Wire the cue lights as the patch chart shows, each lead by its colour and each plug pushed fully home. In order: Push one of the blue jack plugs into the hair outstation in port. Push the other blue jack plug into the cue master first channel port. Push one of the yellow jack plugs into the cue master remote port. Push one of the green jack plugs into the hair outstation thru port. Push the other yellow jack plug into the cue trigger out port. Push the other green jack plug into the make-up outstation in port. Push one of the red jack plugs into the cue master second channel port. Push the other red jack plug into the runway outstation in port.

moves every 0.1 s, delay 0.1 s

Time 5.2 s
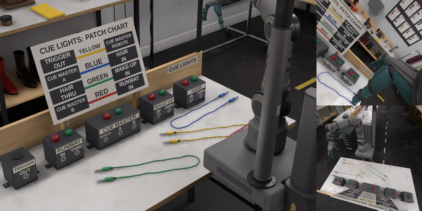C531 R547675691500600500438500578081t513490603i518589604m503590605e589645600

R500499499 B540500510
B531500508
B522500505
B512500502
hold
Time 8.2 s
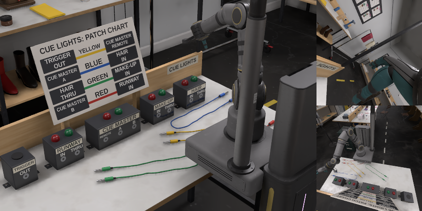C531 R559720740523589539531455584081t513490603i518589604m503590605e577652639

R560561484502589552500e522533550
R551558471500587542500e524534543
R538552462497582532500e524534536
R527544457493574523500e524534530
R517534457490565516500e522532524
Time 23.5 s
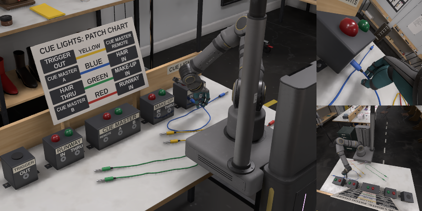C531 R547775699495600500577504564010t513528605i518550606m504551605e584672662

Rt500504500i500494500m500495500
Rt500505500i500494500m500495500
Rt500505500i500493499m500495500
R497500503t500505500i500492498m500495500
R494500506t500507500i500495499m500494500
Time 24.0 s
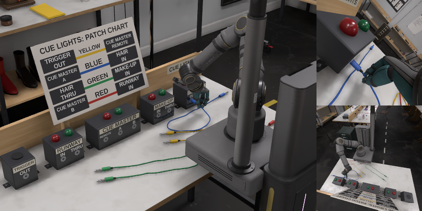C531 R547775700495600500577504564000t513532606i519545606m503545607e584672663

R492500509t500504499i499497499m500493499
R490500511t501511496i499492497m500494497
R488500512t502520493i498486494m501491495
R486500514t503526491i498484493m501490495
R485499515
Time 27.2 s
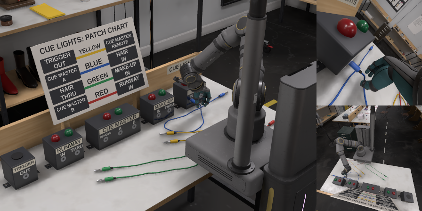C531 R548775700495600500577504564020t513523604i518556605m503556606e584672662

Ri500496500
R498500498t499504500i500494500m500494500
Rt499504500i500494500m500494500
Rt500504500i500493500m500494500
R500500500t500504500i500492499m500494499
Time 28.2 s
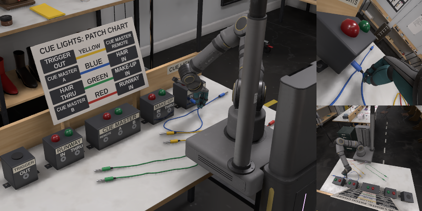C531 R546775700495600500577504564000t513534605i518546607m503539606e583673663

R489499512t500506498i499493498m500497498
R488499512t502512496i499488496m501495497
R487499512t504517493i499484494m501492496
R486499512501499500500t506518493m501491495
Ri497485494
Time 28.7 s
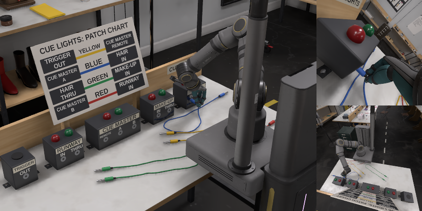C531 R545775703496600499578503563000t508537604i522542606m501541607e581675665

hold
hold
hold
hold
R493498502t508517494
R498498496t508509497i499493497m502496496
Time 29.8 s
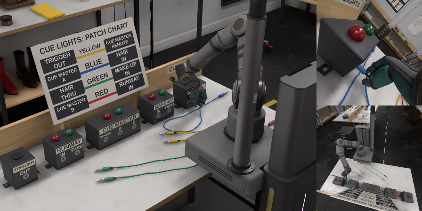C531 R544775702496600500577503564020t513523605i518556606m502555606e581674664

Rt500499500i500502500m503507499
Rm502506500
Rm501503501
Ri500499500m499498501
Rm498496501
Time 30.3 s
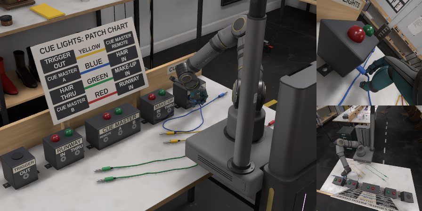C531 R544775702496600500577503564029t513520605i518559605m505563605e581674664

R502493498
R505485494m499498500e508489492
R513478488500503500500m500499500
R522475483499507501500
R526480487499513501500
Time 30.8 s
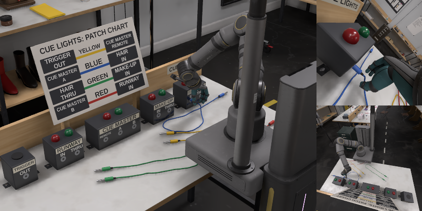C531 R548768699495600501578503562026t513520605i518559605m503559605e585668659

R525488495499518501500
R522495504499521501500
R520498509499523501500
R518499511499524501500
R517500513499524501500
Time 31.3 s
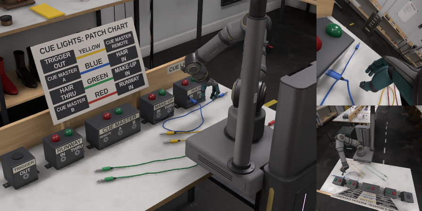C531 R557765699493600501592506539026t513520605i518559605m504559605e588666657

R515500514499524501500e506512509
R514500516499523501500
R513500517500523502500
R512500518500523502500
R511500518500524501500
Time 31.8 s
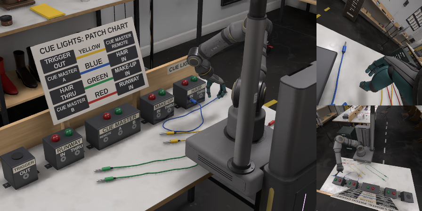C531 R563765705492600503600508504026t513520605i518559605m504559605e590671661

R511500519500524501500
R510500520501524501500
R509500521501523502500
R507500522501523502500
R506500524501523502500
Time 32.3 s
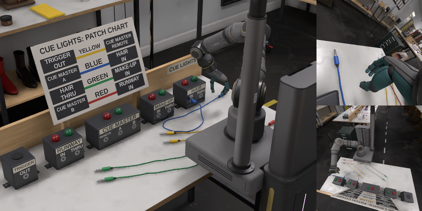C531 R568765715491599507593511465026t513520605i518559605m504559605e590678665

R505500525501523501500
R504500527501523501500
R503503527501523501500
R502507527501522501500
R501511521501517501500
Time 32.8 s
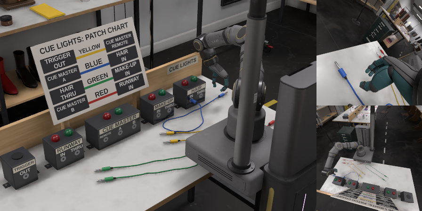C531 R570766725492599510578513438026t513520605i518559605m504559605e585690671

R501515514501512500500
R500514507
R500511504
R500506502
R500503500
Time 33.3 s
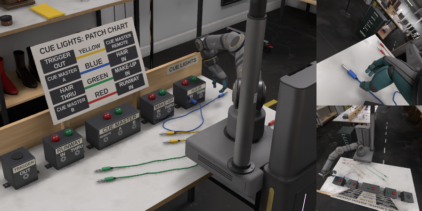C531 R570771731493599512568513428026t513520605i518559605m504559605e582697673

R500501500
hold
R500500500
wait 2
R503506503
R507512506500501500500
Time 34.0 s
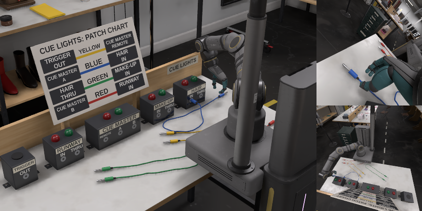C531 R570772731493599512568514428026t513520605i518559605m504559605e582698674

R509519508
R508522508
R505522505
R502518503
R501511501501500500500
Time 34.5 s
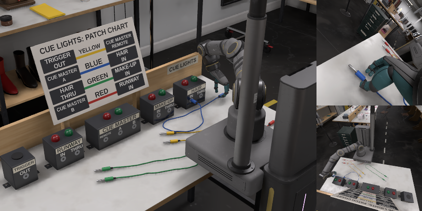C531 R573780733493599512568513428026t513520605i518559605m504559605e580706675

R500505500
hold
Rt500503499i500498500m500498500
Rt500506500i500496501m500496501
R499503501500500501500i500496500
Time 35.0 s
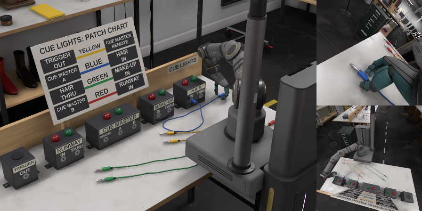C531 R573782733493599512568514428023t513521604i518557605m504557605e580706675

R499503501i500495500m500495500
Rt500505500i500493500m500494500
Rt500505500i500495500m500495500
Rt500505500i500494500m500495500
Rt500500499i500498500m500494500
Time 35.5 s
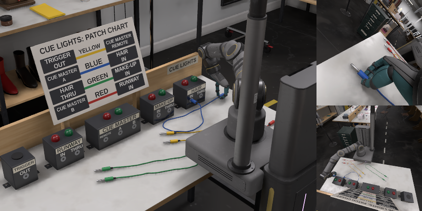C531 R573782733493599512568514428010t513528605i518552606m504550606e580706675

Rt500505498i500496499m500499499
Rt501512496i499493497m500498498
Rt501518494i499490496m500497497
Ri499489496m500495498
hold
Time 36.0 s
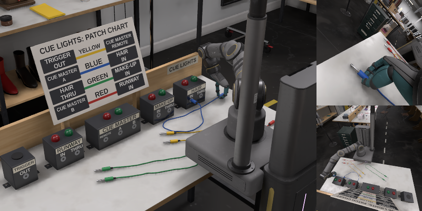C531 R573782733493599512568514428007t513529604i517550605m503548605e580706675

Rt502516494
hold
hold
R501494498499500499500
R504484494498500498500
R506470489496499496500
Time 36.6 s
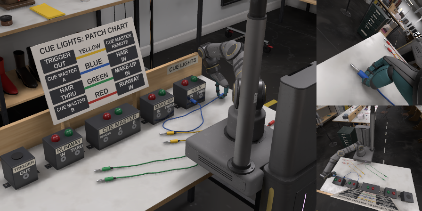C531 R574780733494599512568513428007t513530604i517550606m503548605e580704675

R505461482495498496500
R496462472495494496500
R484468462496489496500
R471480454497484497500
R462491450498481498500
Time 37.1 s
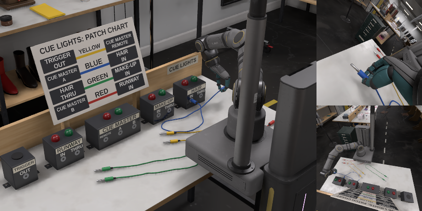C531 R570766720499600506576505435007t513530604i517550606m503548605e585687670

R457498448499480499500e497473488
R455501448499479500500
R454501448499479500500
R454501448499479500500
R454501448499479500500
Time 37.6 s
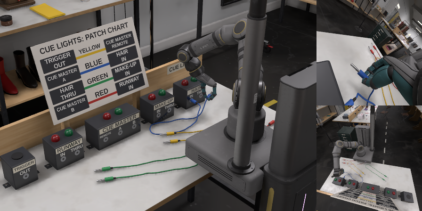C531 R551766698498600505592503462007t513530604i517550606m503548605e581677666

R454501448499479501500
R455501449500480501500
R455501449500480500500e474499498
R455501449500479500500e469502498
R455501449499479500500
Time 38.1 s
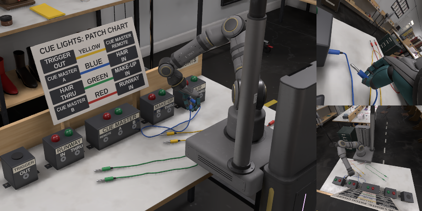C531 R531767675497600504600504492007t513530604i517550606m503548605e570675664

R455501449499479500500
R455501449499480500500
R455501449499479500500
R455501449499479501500
R455501449500479501500e457514484
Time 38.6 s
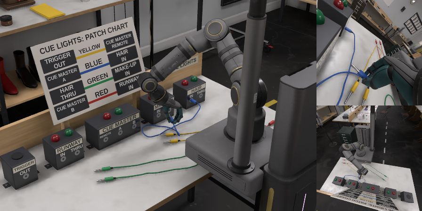C531 R511767653496600502597503524007t513530604i517550606m503548605e552678660

R455500449500480501500e456516481
R455501449500480500500
R455501450499480500500
R455505456499481500500
R457508466500483501500t501515495m501494497
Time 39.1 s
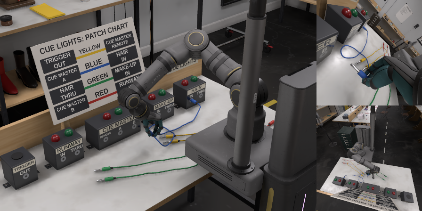C531 R491768631496600501586503552007t513530604i517550606m503548605e532685649

R465511482500488501500
R476511497500493501500
R486509505
R493506507
R497503505
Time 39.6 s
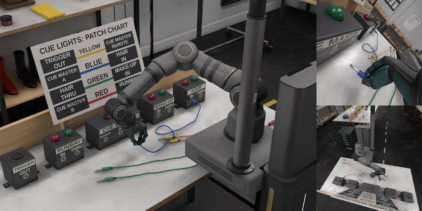C531 R480772628496600500579503561007t512529604i517550605m504548605e525691643

R499501503
hold
R500500501
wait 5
R501499501
hold
hold
R496500508
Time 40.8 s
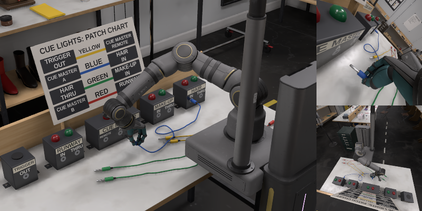C531 R480773629495600500579503561007t512529604i517550605m504548605e525691643

R491501514500502500500
R487501519
R486501520
R487500518500501501500
R489500516
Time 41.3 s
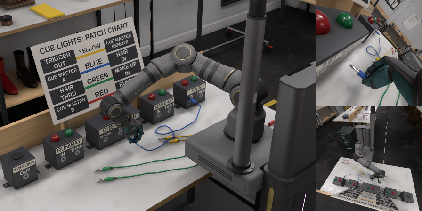C531 R475773635496600501580503560007t512529604i517550605m504548605e524694643

R490500513
R491499512
R491499511
R492499510t503516494m500495497
R495500507
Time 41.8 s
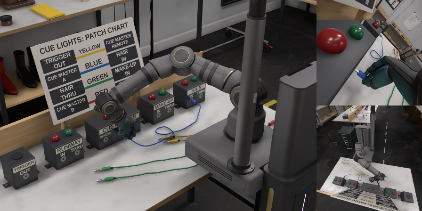C531 R471773640495600500581504559007t512529604i517550605m504548605e523696642

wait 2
R500499502
hold
Rt503512496i500492497m500496498
Rt501504499i500497499m500499499
R501499500500499500500t500499500i500501500m500501500
R507500493500496500500t500499500i500501500m500501500
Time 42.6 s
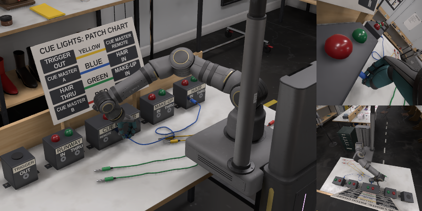C531 R470773641495600501581504559009t512529605i517550606m503549605e523696642

R513502486500494500500t501504499i500497499
R511503486500494500500t501510497i500493498m500498499
R504503491t502514496i500490497m500496499
Rt502514495i500491497m501495499
R499501499t501508497i500495498m500498499
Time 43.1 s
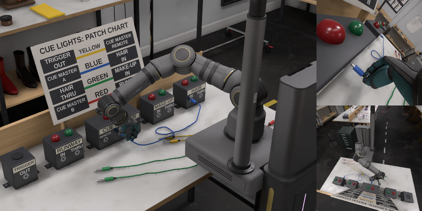C531 R473774637495600501576504564001t513534603i518547605m503548604e523694642

Rt501506498
Rt501508497i499494498m500498499
R498500503t501509497i499493498
R495500506t501511496i499492497m500497499
R493500508t502512495i499491496
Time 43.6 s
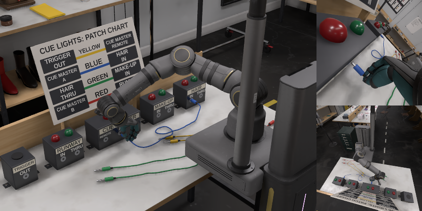C531 R472774637495600500576503564001t512534603i517548605m503547604e523695642

R492500511i500490496m500496498
R490500513t503512495
R489500514
R488500516
R487501516
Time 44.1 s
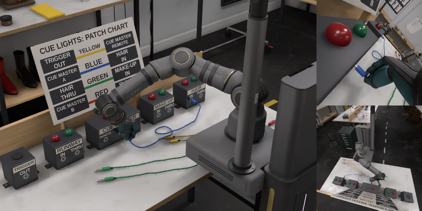C531 R470774639496600500576503564000t510535603i517549605m503547604e522696641

R490501512
hold
hold
hold
R497501504t504509497i500491497m501498499
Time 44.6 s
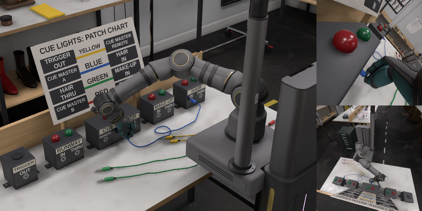C531 R469774640496600499577503564000t510535603i517549605m503547604e522697641

R501501500t503500500i500498499m501503500
R501501500t503489502i501506500m501509501
Rt503485502i501509500m500511501
R501500501t502486501i501509500m500509501
Rt500492500i500506500m500504500
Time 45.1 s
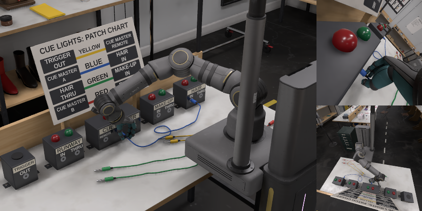C531 R469775640495600500576504564022t513523605i518557605m503558605e522696641

Rt500497500i500502500
R501498500
R503492498i500499500e503497503
R506484494e505492504
R511479488500497500500
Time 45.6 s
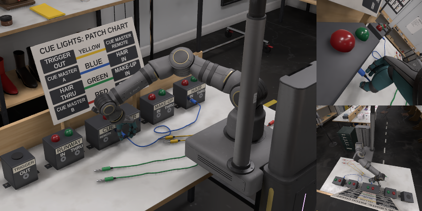C531 R470772639495600500576504564027t513519605i518559605m504559605e523695642

R515478483500493500500
R515483484500486500500
R512489488500481500500
R509494492499478499500
R507497494499478499500
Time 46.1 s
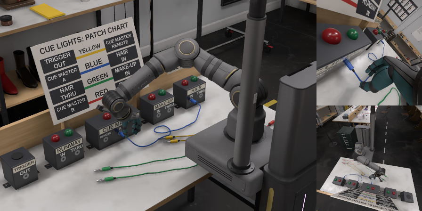C531 R475766633495600499559504581027t513519605i518559605m504559605e527686644

R505498496500478500500
R505498496500478500500
R504498496500477500500
R504499496500477500500
R504499497500477500500
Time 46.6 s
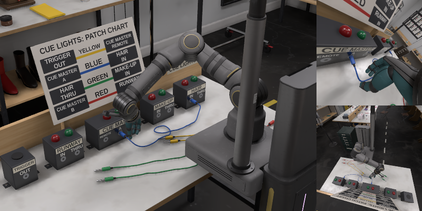C531 R477765631496600498532504595027t513519605i518559605m504559605e531681645

R504499497500477500500e510492507
R504499497500477500500
R504500497500478500500
R504500498500479500500
R503499498500480500500
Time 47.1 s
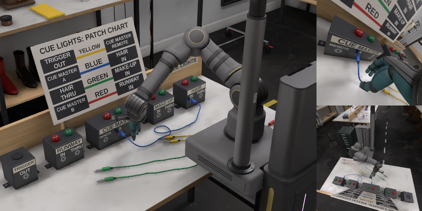C531 R478765629497600497498503600027t513519605i518559605m504559605e536677647

R503499498499484500500
R502499498499488500500
hold
R501500500500497500500
R500500501
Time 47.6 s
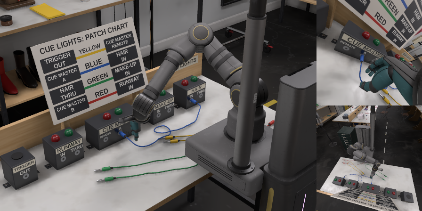C531 R479765629498600496481504598027t513519605i518559605m504559605e538675648

hold
hold
B500501500
B496507500
B490518500
B483531500
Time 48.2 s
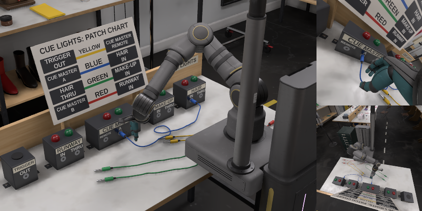C531 R478765627497600495481504598027t513519605i518559605m504559605e537675645

B477542500
B473549499
B472552499
B472551500
B474547500
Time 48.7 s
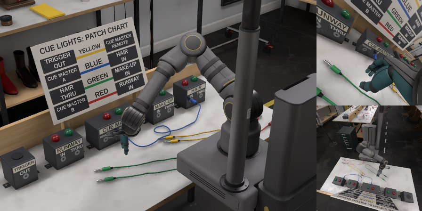C531 R468765601497600496481504598027t513519605i518559605m504559605e526675618

B479539499
B485528499
B492515500
hold
hold
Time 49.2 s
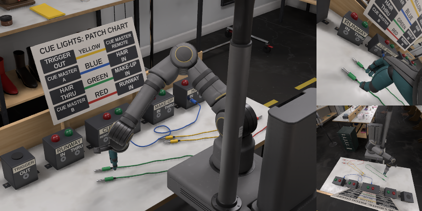C531 R462765585497600496481503598027t513519605i518559605m504559605e521675605

hold
hold
hold
hold
R507500507
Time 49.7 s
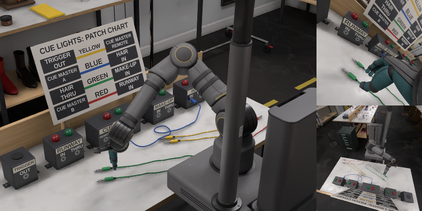C531 R462765585498600496482504598027t513519605i518559605m504559605e521675605

R514501514
R526502526
R535503535
R542504543e541484515
R545505547e545484514
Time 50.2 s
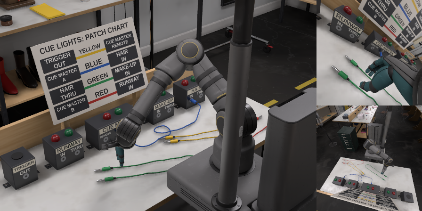C531 R471766594497600496481504598027t513519605i518559605m504559605e532670609

R545505549e547485510
R544505550e547485505
R543505551e545487502
R542505552e543488499
R541505553e540490497
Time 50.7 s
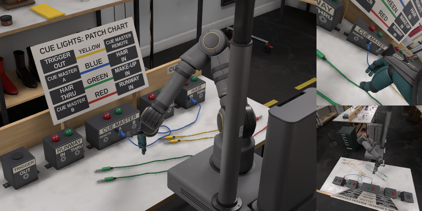C531 R490769616497600496481504598027t513519605i518559605m504559605e552664612

R541505552e537492495
R544505550e536493494
R548505545e535494492
R550504538e533494490
R548504531
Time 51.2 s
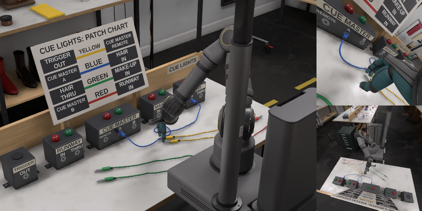C531 R509771637497600495481504598027t513519605i518559605m504559605e568661609

R538503523
R526502516
R515501510
R509501506
hold
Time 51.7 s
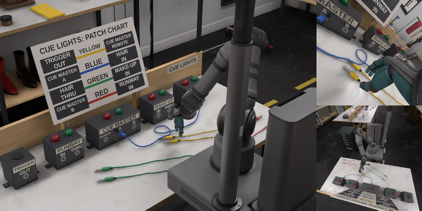C531 R523772645497600496481504598027t513519605i518559605m504559605e574660606

R502500501
hold
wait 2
R500500501500499500500
R499501501t500503500i500498500m500498500
R496506499t500504499i500499500m500499500
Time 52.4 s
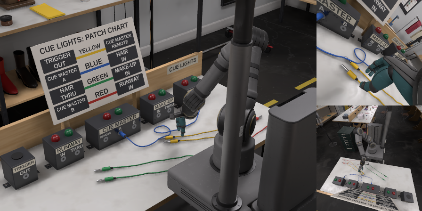C531 R524772646497600496481504598027t513520605i518559605m504559605e574660606

R491512497t500509498i500496499m500498499
R488519496t500501500i500500501m499500500
R489523496500501501500t500505499i500497500m500498500
R493522497t500497501i500500501m500499501e501526523
R496518499e503522518
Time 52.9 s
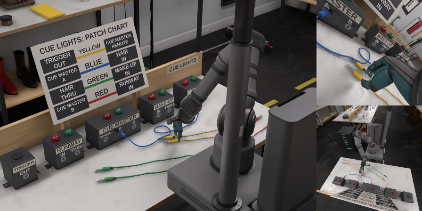C531 R520779644497600496481504598018t513526603i518556605m503556605e574668615

R499511500i500501500e502514510
hold
hold
Rt500503500i500497500m500498500
R500502500500500500500t500505500i500495500m500496500
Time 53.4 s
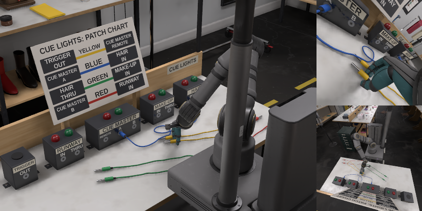C531 R519782644497600496481503598020t513523604i518556605m503555605e574671617

hold
R500502499t500504500i500494500m500496500
Rt500504500i500494499m500496500
Rt500504500i500493499m500496500
Rt500499500i500497499m500495500
